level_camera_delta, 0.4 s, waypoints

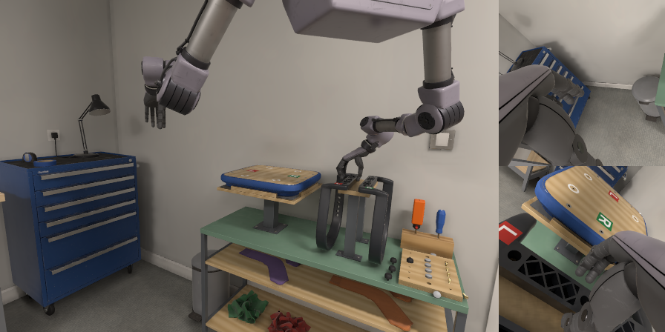R 442 240 1156, 0 100 0, -85 0 52, 51, tips 15 14 125, 23 80 125, 5 80 125, -14 80 122, -35 81 110. L -346 31 1074, 0 100 0, 28 0 -96, 96, tips 15 12 123, 26 -105 124, 5 -106 125, -16 -106 122, -40 -102 103. Base. Camera 1263, 0 17 99, 100 -2 0

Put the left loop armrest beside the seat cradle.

R500520500500499499501t500500500i500499500m500500500r500500500l500500500 L500500500
